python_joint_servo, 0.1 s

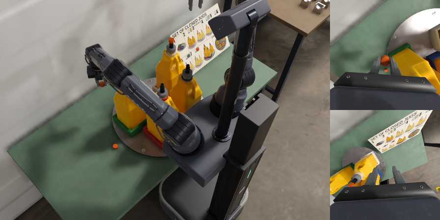R joints 7 19 3 68 -21 92 17, 483 -350 490, 0 1 -100, -38 -93 -1, 43. L joints 2 51 6 68 -27 65 -22, 599 209 251, 1 0 -100, -60 -80 0, 26. Torso joints 572. Base. Camera -451 778 1620, 42 -41 -81, -70 -71 0
right.servo_j([0.115, 0.331, 0.046, 1.182, -0.359, 1.598, 0.299])
right.gripper.move(0.043)
left.servo_j([0.028, 0.885, 0.104, 1.185, -0.478, 1.126, -0.389])
left.gripper.move(0.026)
torso.move(0.572)
base.move(0.000, 0.000, 0.000)

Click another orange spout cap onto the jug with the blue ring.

right.servo_j([0.122, 0.335, 0.042, 1.169, -0.362, 1.601, 0.287])
left.servo_j([-0.053, 0.805, 0.115, 1.234, -0.462, 1.190, -0.321])
left.gripper.move(0.000)
